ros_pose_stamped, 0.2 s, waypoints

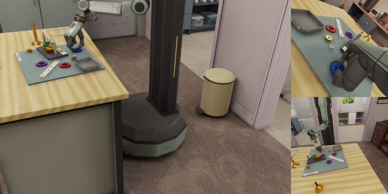R 450 -99 758, -3 6 -100, 90 44 0, 11, tips 23 35 129, 23 76 131, 8 54 76, -14 52 67. Base. Camera 820 1522 1418, -40 -76 -52, -89 45 2
pose: {position: {x: 0.4497, y: -0.0995, z: 0.7578}, orientation: {x: -0.531, y: -0.847, z: -0.016, w: 0.028}}
gripper: {position: 0.0113}
thumb: {thumb_x: 0.0230, thumb_y: 0.0347, thumb_z: 0.1288}
index: {index_x: 0.0234, index_y: 0.0760, index_z: 0.1312}
middle: {middle_x: 0.0081, middle_y: 0.0541, middle_z: 0.0755}
ring: {ring_x: -0.0137, ring_y: 0.0521, ring_z: 0.0671}
base: {forward: 0.0000, left: 0.0000, turn_left: 0.000}

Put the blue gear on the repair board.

pose: {position: {x: 0.4495, y: -0.0994, z: 0.7572}, orientation: {x: -0.531, y: -0.847, z: -0.016, w: 0.028}}
gripper: {position: 0.0095}
index: {index_x: 0.0229, index_y: 0.0750, index_z: 0.1312}
middle: {middle_x: 0.0080, middle_y: 0.0541, middle_z: 0.0754}
base: {forward: -0.0001, left: 0.0000, turn_left: 0.001}
